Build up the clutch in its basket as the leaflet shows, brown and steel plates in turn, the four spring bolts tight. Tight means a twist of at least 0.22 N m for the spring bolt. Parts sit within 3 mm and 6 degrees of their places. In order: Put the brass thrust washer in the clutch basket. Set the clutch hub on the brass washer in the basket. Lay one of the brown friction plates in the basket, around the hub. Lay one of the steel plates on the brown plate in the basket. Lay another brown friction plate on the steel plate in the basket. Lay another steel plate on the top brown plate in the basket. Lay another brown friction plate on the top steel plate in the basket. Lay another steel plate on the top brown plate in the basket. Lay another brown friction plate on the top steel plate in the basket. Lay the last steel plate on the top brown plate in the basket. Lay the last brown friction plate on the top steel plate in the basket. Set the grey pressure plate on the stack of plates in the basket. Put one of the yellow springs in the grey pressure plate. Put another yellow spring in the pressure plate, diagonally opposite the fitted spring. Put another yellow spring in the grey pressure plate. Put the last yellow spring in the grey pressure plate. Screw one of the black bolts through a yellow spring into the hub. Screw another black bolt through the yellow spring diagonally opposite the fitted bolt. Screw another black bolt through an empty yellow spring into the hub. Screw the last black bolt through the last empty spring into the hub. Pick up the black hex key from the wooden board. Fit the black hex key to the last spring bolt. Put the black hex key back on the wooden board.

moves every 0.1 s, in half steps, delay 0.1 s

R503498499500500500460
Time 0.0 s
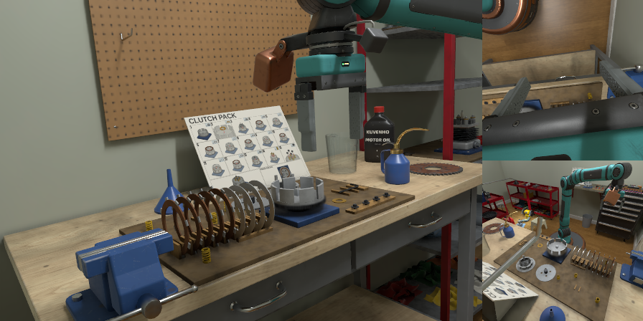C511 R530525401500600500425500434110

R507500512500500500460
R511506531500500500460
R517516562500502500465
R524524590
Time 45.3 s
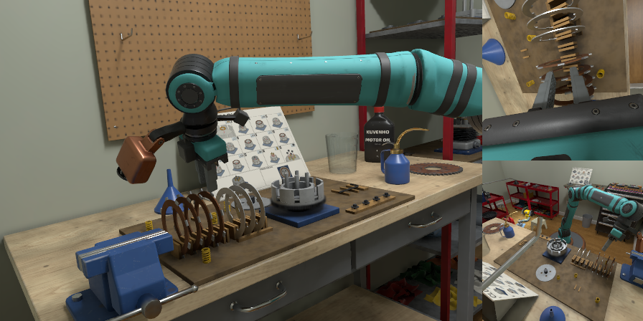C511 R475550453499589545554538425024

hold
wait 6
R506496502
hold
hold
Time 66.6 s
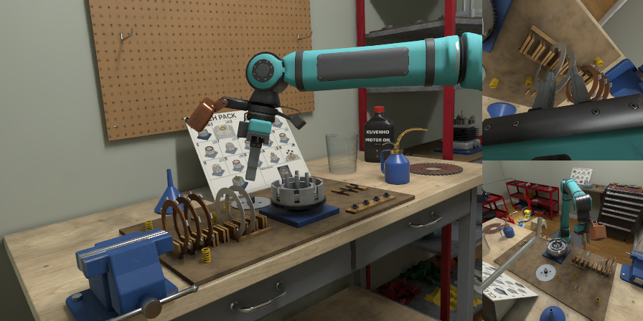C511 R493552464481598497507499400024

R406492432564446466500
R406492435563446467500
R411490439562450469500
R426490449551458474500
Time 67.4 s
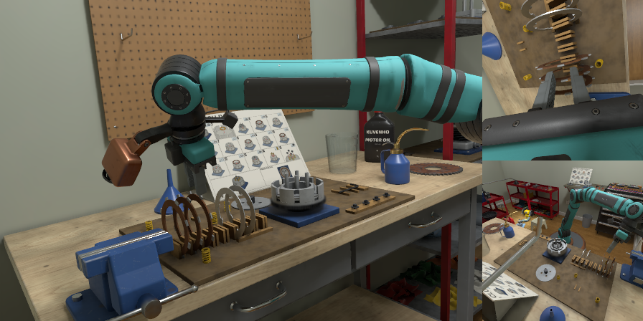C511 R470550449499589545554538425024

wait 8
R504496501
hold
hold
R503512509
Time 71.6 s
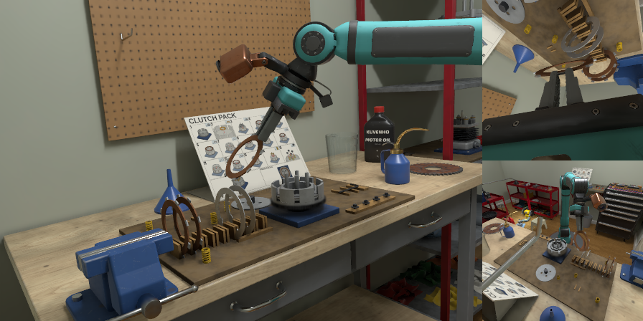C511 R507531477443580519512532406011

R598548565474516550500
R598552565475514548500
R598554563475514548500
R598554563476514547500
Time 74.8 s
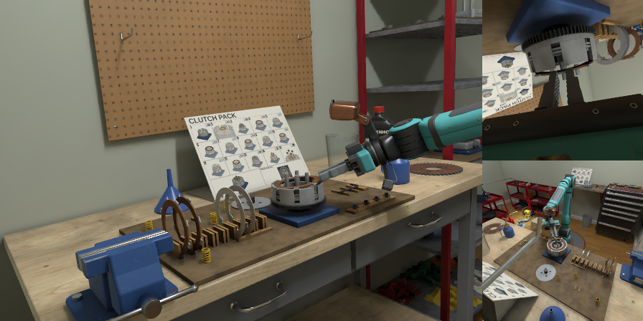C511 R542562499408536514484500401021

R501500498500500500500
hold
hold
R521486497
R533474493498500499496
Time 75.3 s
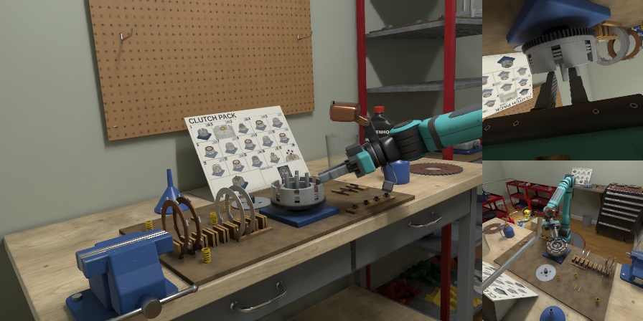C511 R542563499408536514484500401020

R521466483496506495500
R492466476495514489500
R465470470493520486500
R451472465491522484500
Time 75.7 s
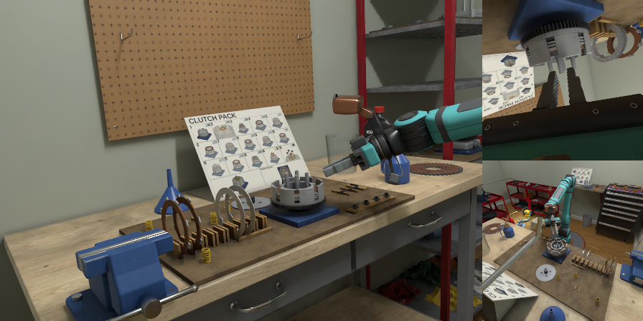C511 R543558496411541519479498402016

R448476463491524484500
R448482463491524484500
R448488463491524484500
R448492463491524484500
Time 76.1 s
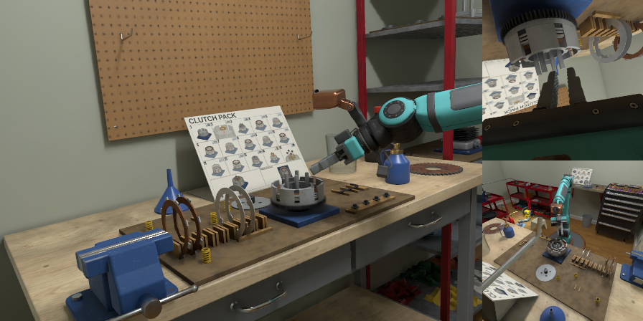C511 R534555490418551527466495406016

R446496462491524484500
R446496462491524484500
R448496463491524484500
R449496464491524484500
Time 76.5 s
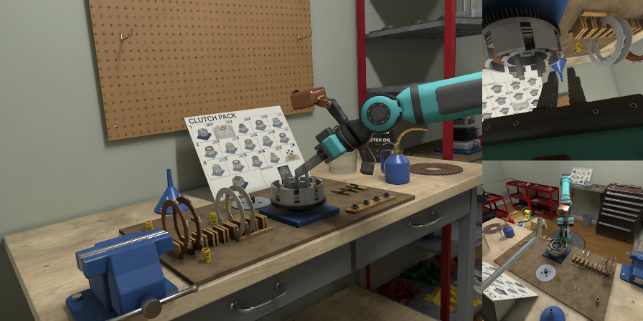C511 R526555485426559534455494411016

R449496464491524484500
R449496464491524484500
R449498464491524484500
R451498462491524484500
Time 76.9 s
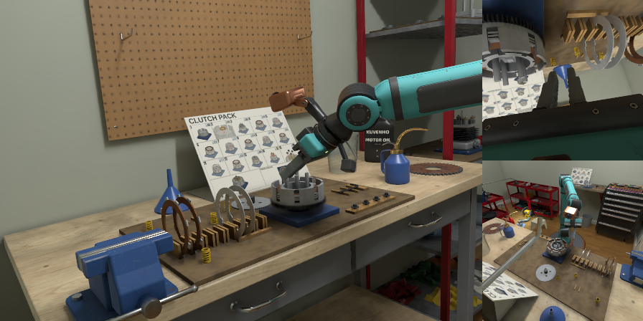C511 R516555479439568540441494420016

R449498461491524484500
R450498460489524483500
R450498460489524483500
R450496460489524483500
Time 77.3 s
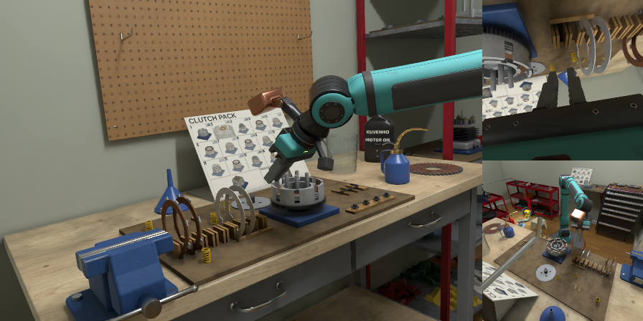C511 R507555472451576544430496429016

R452496461491522484500
R452496463491522484500
R462496470493518488500
R472496477494514491500
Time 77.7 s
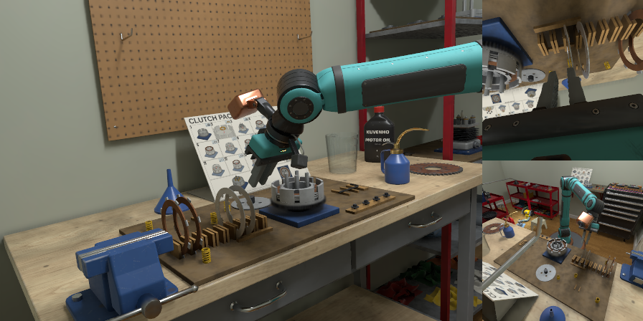C511 R499555466464582545421499438016

R486496486496508495500
hold
hold
hold
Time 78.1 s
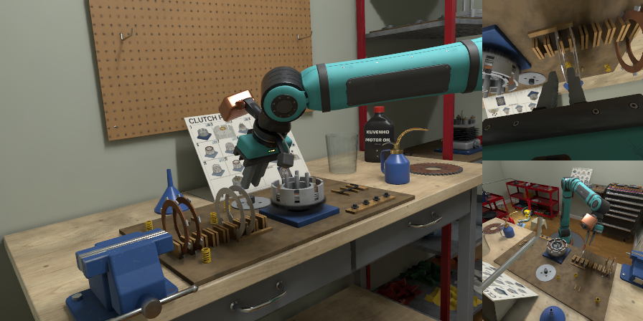C511 R497555465467583545419500441016

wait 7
R503496502
hold
hold
hold
R497512508
R493526514
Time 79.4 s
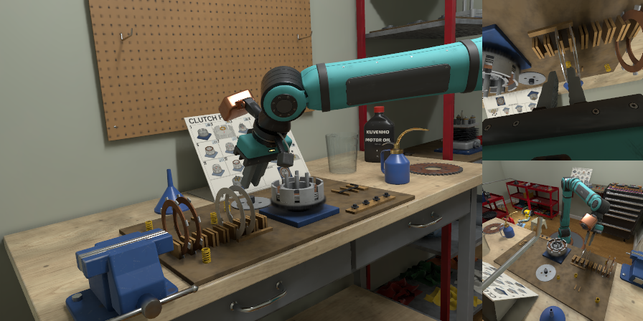C511 R497555465467583545419500441016

R488536521
R488534521
R492524516
R496514509
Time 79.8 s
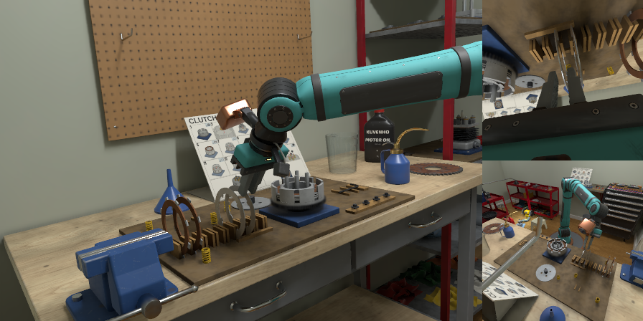C511 R494561468467583545419500441016

hold
hold
R503498499500500500484
hold
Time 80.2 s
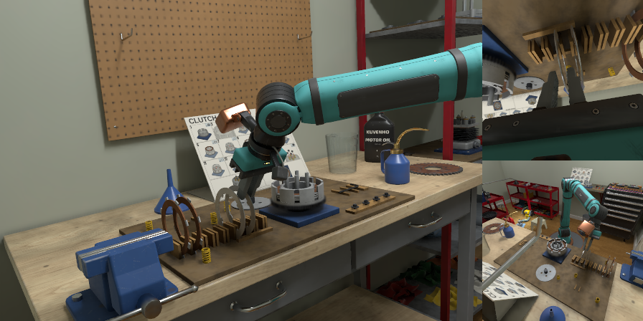C511 R494562469467583545419500441014

hold
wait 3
R503476499
R503452499
R503418499
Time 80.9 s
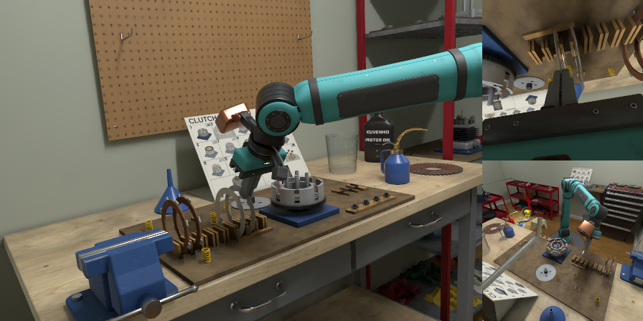C511 R494561469467583545419500441001

R503392499
R504372501
R507366504499500502500
R521384516489500512500
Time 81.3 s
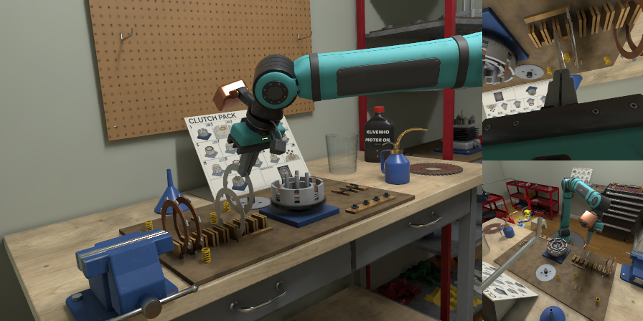C511 R494544469467583545419500441001

R539412531476498525500
R563458546463498538500
R575496557453496546500
R582526561448496549500
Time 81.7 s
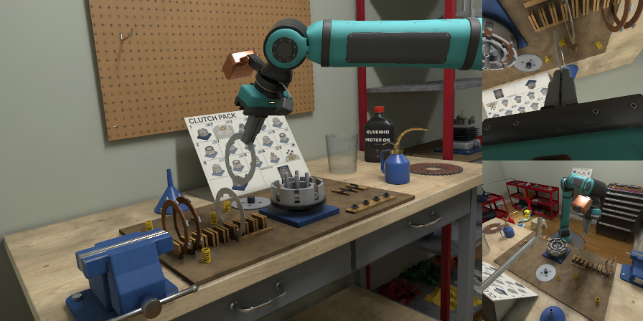C511 R500531474455584532421480442001

R582536564447496551500
R586536566447498551500
R586534566446498553500
R587532568446500553500
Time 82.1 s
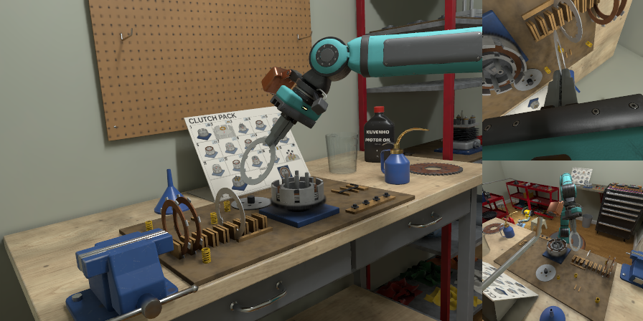C511 R512537483435575509432447450001

R586532569446500553500
R586530569447498551500
R586530569449498552500
R579542565453498548500
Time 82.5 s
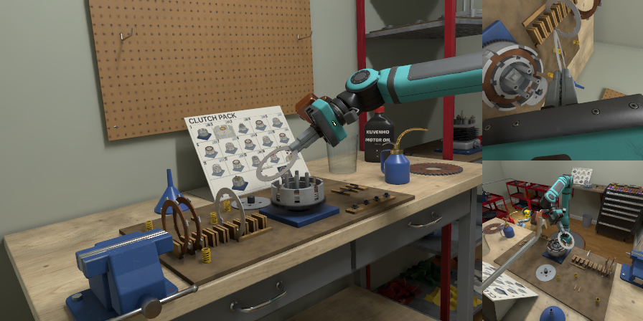C511 R528544495414549486456414474001

R568556557460500543500
R547560538471500529500
R527556520484500516500
R511536505
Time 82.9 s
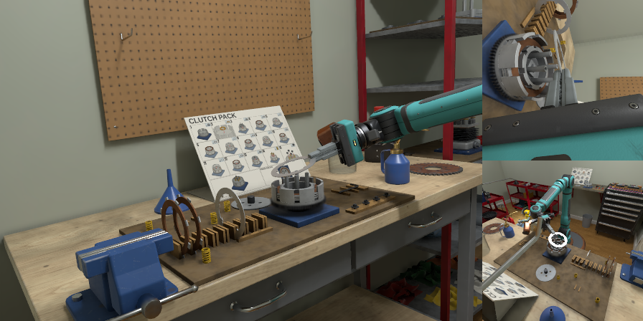C511 R539553504406525478476403493001

hold
hold
R501500498
hold
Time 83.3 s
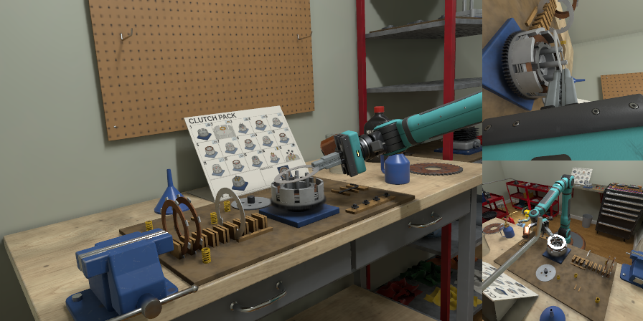C511 R539557505405523477478403495001

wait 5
R501496498499500502500
R499498497
hold
hold
hold
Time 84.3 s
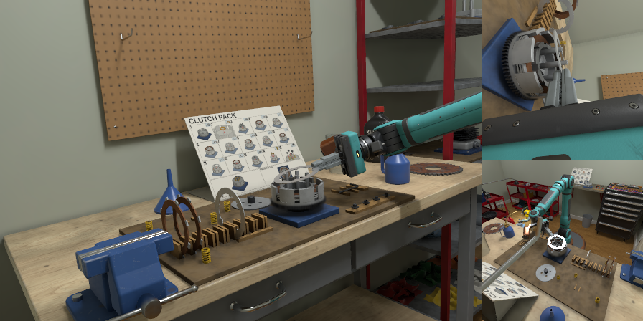C511 R539557504405522477478403495001

R503502499
R504506498
R504512498
R504514498
R501516498
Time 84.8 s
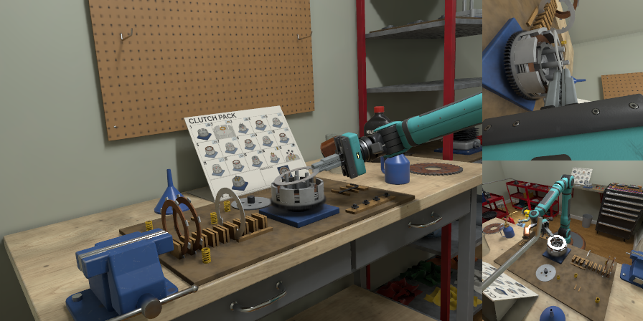C511 R539558504405522477478403495001

R501514498
R499512497
R499510497
hold
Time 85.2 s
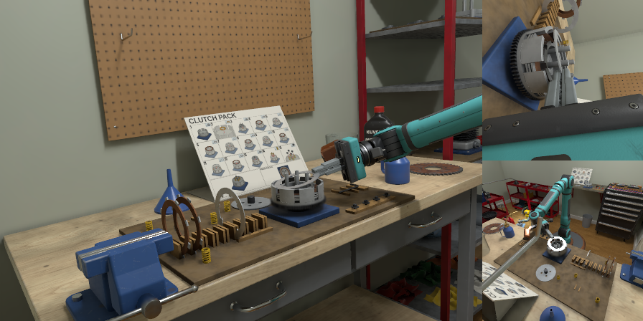C511 R539561504405522477478403495001

R500504500
hold
R501500498500500500510
R501498498500500500508
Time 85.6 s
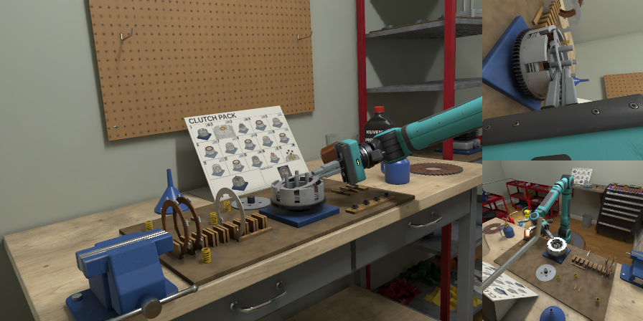C511 R539562504405522477478403495001

hold
hold
R504498498
R512496501
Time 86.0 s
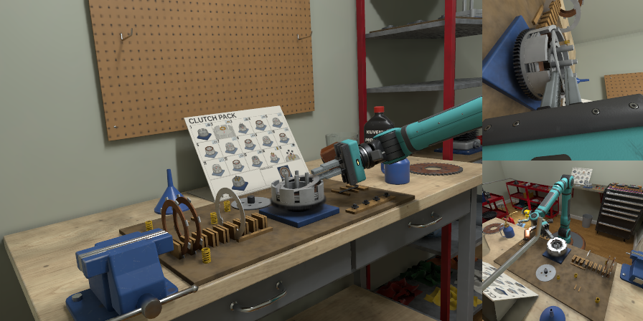C511 R539562504405523477478403495008

R521492504
R529486507
R532480507
R531476504
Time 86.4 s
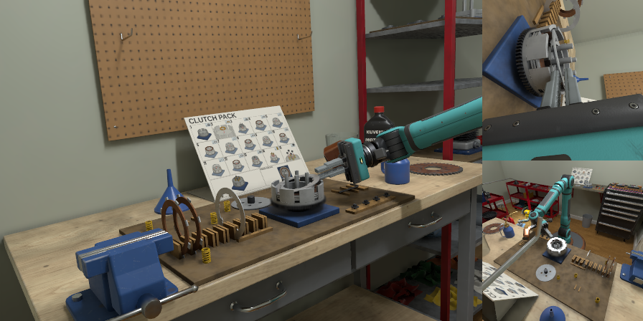C511 R543561505405522477478403495008

R528474504
R519480503
hold
hold
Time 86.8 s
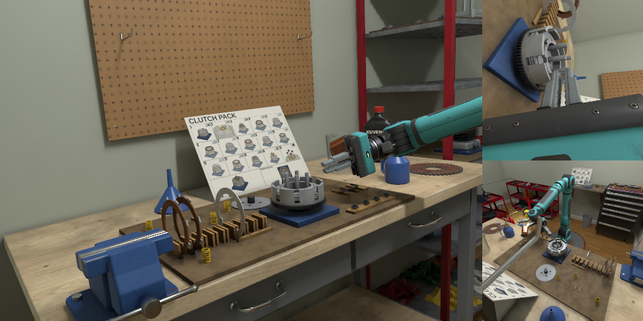C511 R546558506405523477478403495008

hold
R492484490507494497500
R478468478516488494516
R455456456530476484500
R434452437543464478500
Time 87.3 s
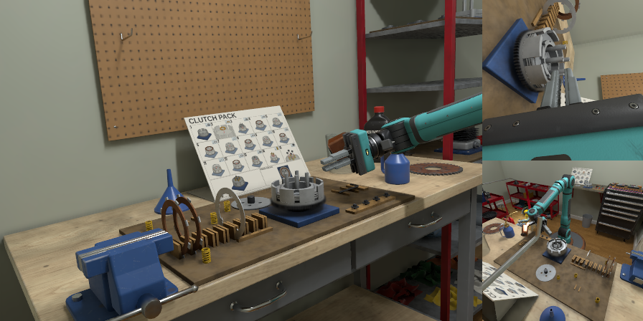C511 R544555504407526474476403489023

R415466422553454471500
R405484415560448468500
R400498412564446466500
R400502412565446467500
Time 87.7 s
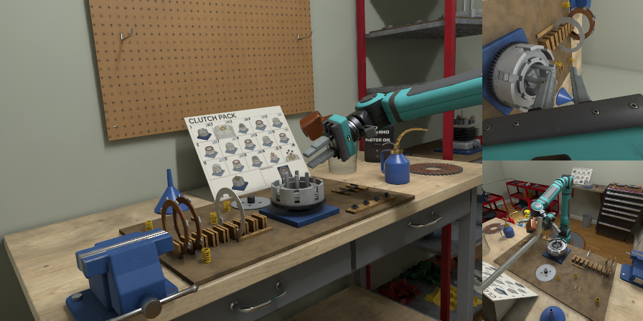C511 R532550494419546465468414460024

R402504413565446467500
R402504416565444467500
R401502418565444467500
R400502419565444467500
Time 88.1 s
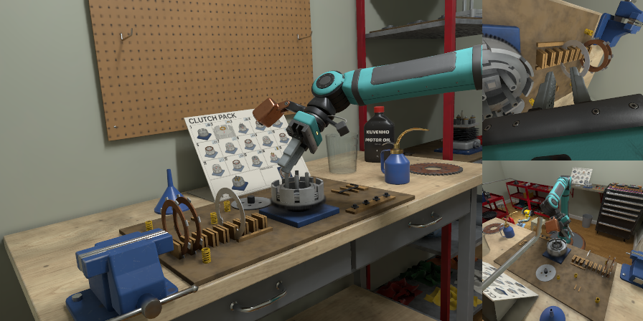C511 R513551478446577467474447419024

R401500422565446467500
R401500425565446467500
R400498426565446467500
R399496428565446467500
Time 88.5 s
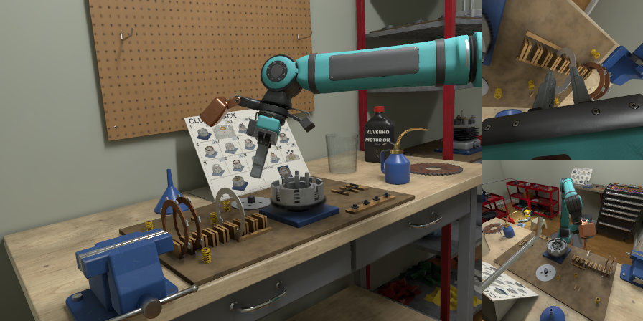C511 R496552466472595486497485401024

R397494427564446466500
R399492428564446466500
R398490430564448466500
R403488433562450469500
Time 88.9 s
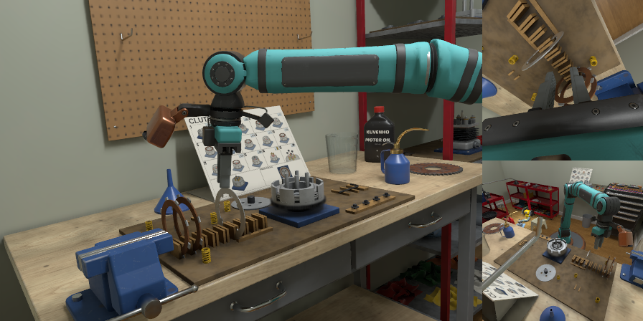C511 R479552454492598517528519406024

R419490444551458474500
R441494458539468481500
R467496478522482488500
hold
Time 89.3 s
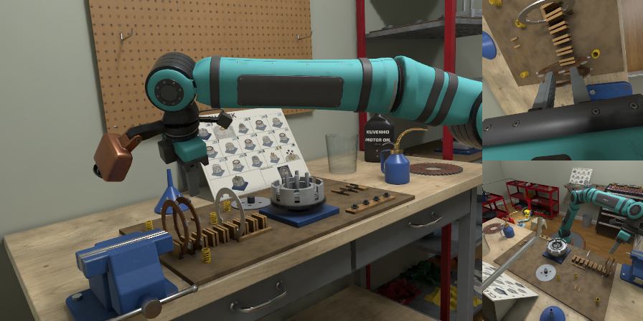C511 R466551446499591541551536422024

hold
hold
hold
hold
hold
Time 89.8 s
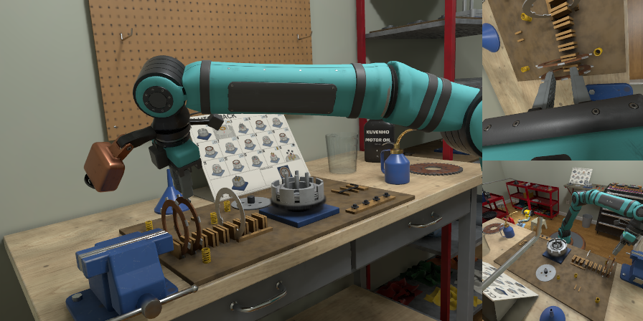C511 R464551445500589545555538425024

hold
hold
hold
hold
R506496502
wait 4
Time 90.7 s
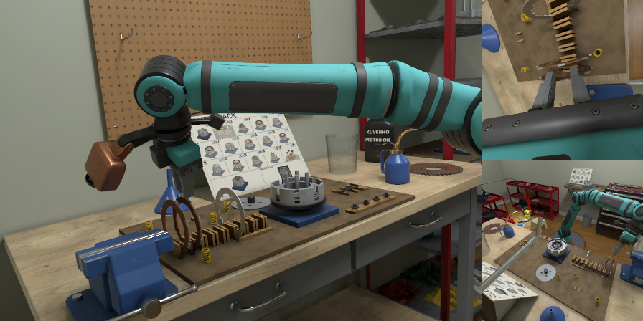C511 R464551445500589545555538425024

R503510507502500501500
R503522514
R502530518
R501528517
R502520511
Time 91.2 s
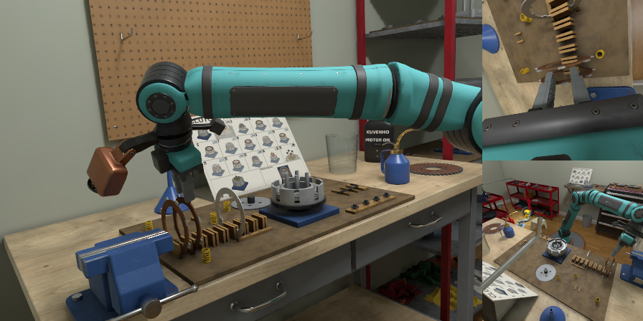C511 R464554447499589545554538425024

R503512507
R502504504
R503500502
hold
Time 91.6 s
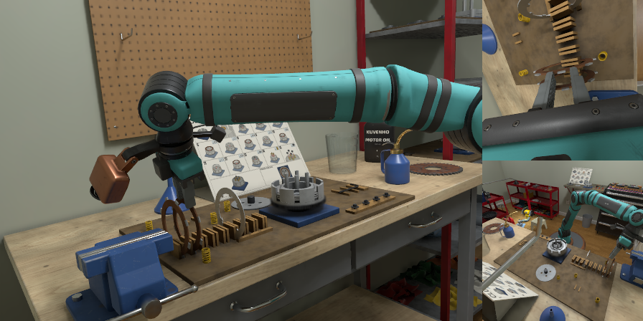C511 R464557448499589545554539426024

R504498501500500500476
hold
hold
hold
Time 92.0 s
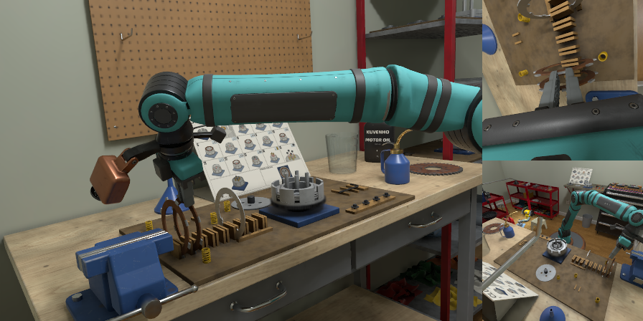C511 R464557448499589545554539426011

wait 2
R503476499
R504452501499500502500
R514426507497500508500
R531414518493504514500
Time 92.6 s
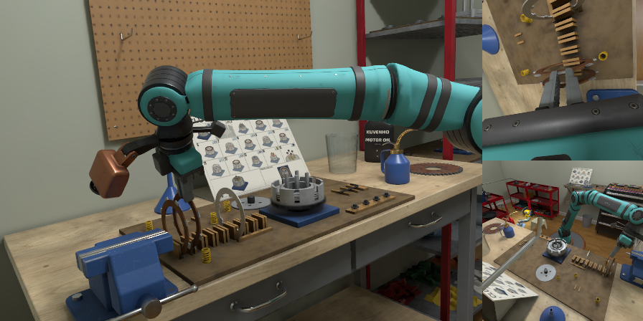C511 R464552449498589545554539425011

R558418536487508527500
R581428551482510538500
R596440561479512546500
R604444564477512549500
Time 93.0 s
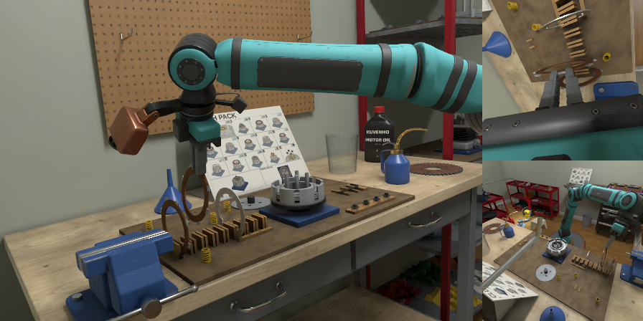C511 R473541455487591539545540420011

R604446564474514550500
R604448567474514550500
R606456568476514551500
R606470568476514551500
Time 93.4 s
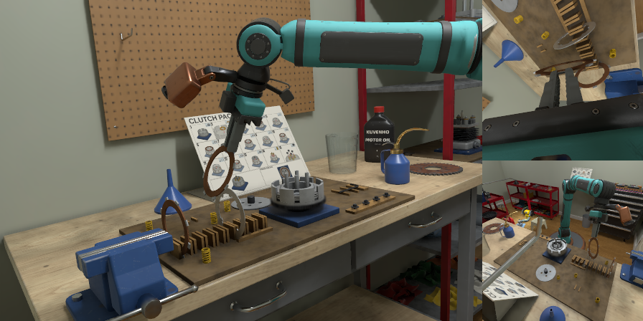C511 R492532467460588527525538411011

R606492568476514551500
R606514568476514551500
R606534568476514551500
R606544568477514549500
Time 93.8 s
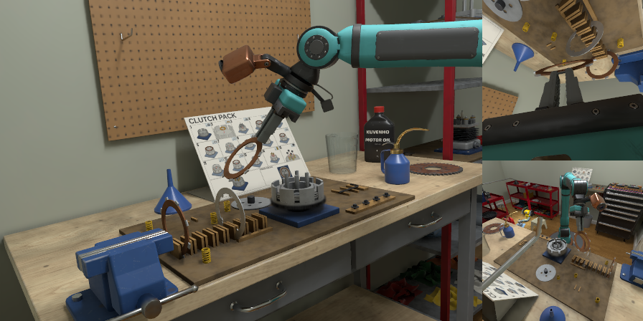C511 R507532476440578520509531405011

R604548567476514547500
R603550569476514547500
R602550568476514547500
R600550566477514545500
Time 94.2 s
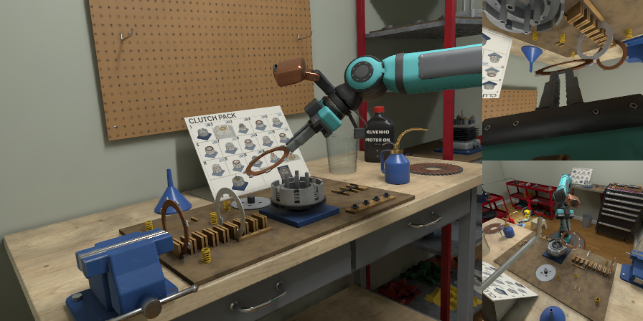C511 R526542489420558514494516402011

R595554563478514543500
R587560558482512538500
R563562542486510529500
R538556525
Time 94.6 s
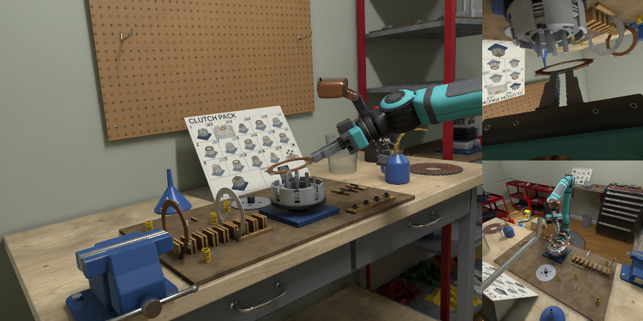C511 R541551498410540515485503401011

R517540511497504508500
hold
hold
hold
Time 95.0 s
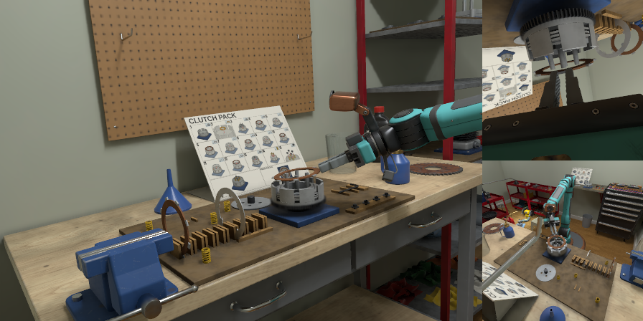C511 R543557500409537516483501401011

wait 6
R501498498
R501498496
hold
R499498497
hold
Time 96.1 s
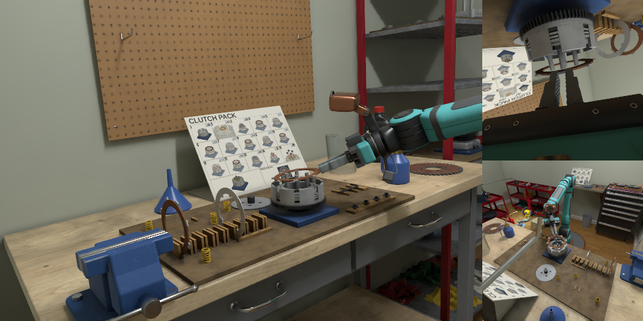C511 R542557499409537516483501401011

hold
R501508498499498502500
R501520498
R501526498
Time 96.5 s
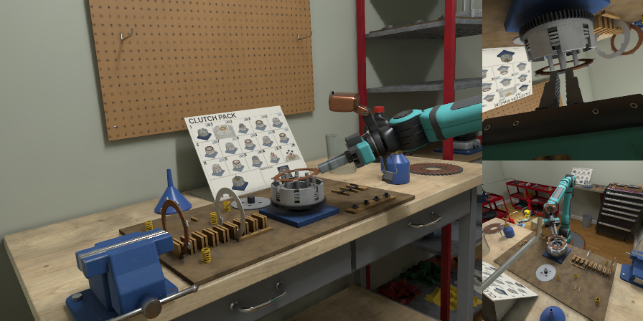C511 R542558499408537515484501401011

R501526498
R501518498
R503512499500500500510
R503506499500500500509
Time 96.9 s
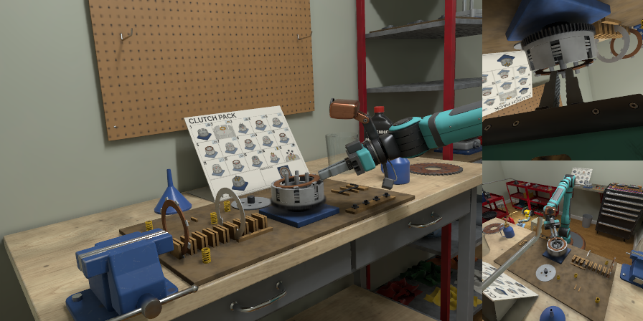C511 R542562499408537515484500401011

hold
hold
R501498498
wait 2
R521486494
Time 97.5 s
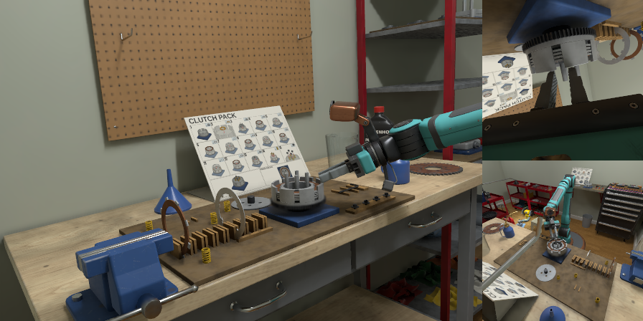C511 R542563499408537515484500401020

R533474491500502500496
R518466481496508495500
R487468472495514489500
R458472465493518486500
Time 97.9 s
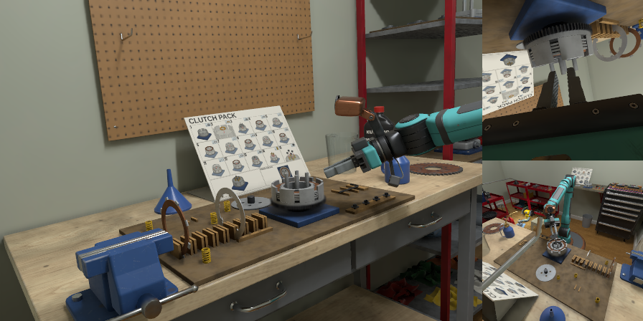C511 R544559497410539517481499402016

R446474462491522484500
R443476460491522484500
R443480460490524486500
R444488461490522486500
